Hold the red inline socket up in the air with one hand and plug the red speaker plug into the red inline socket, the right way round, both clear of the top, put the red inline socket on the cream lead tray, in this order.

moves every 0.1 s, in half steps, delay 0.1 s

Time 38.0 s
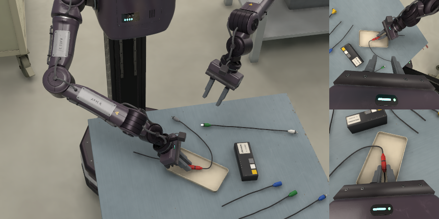C549 R533897531564577493489500401013e421830567 L548841559466590473417485554042e604775645

hold
hold
hold
hold
hold
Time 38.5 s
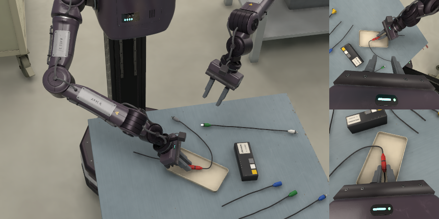C549 R533897531564577493489500401013e421830567 L548841559466590473417485554042e604775645

hold
hold
hold
R499498502500502500522
hold
hold
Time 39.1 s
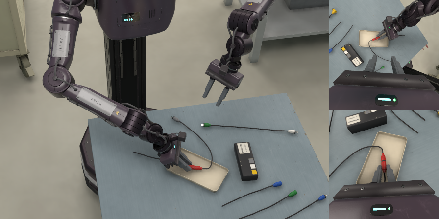C549 R533897531564577492488500401013e421830567 L548841559466590473417485554042e604775645

hold
hold
hold
hold
R497490500
